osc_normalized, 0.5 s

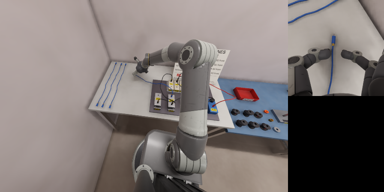R 695 392 879, 33 48 -81, 87 -48 8, 23, tips 0 -24 158, 30 123 159, 0 22 160, -30 123 159. Base. Head 13 57. Camera 9 172 1546, 53 12 -84, 22 -98 0

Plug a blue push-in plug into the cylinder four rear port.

[0.057, 0.131, -0.145, 0.003, -0.003, -0.044, 0.70, 0.000, 0.000, 0.000, 0.000, 0.000, 0.000, 0.000, 0.000, 0.000, 0.000, 0.000, 0.000, 0.000, 0.000, 0.000, 0.000, 0.000]
